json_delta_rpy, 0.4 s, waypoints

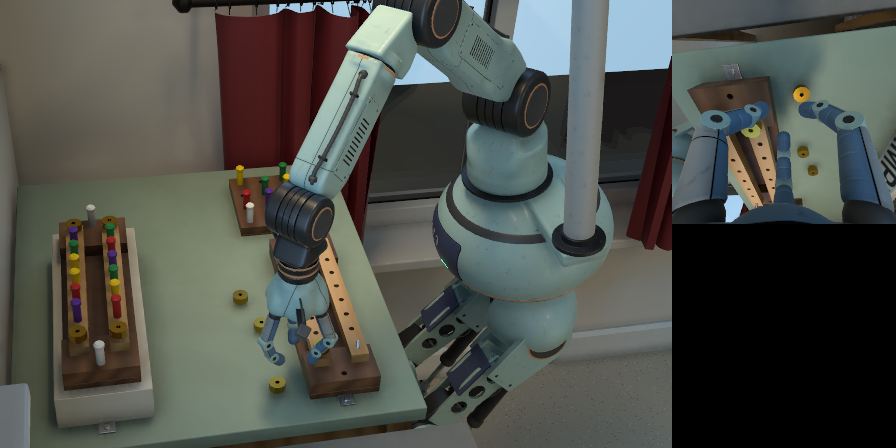R 403 345 75, -1 0 -100, 81 -59 -1, 40, tips 0 -28 147, 24 14 147, -24 14 147. Base. Camera 659 1476 1155, -21 -78 -59, -97 22 5

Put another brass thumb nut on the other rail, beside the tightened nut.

{"arm": {"position": {"x": 28.4, "y": 8.0, "z": -28.0}, "rotation": {"roll": 0.0, "pitch": -0.1, "yaw": -9.5}, "index": {"index_x": -0.1, "index_y": -0.1, "index_z": 0.1}, "middle": {"middle_x": 0.2, "middle_y": 0.0, "middle_z": 0.0}}, "base": {"forward": -0.2, "left": 0.0, "turn_left": 0.0}}
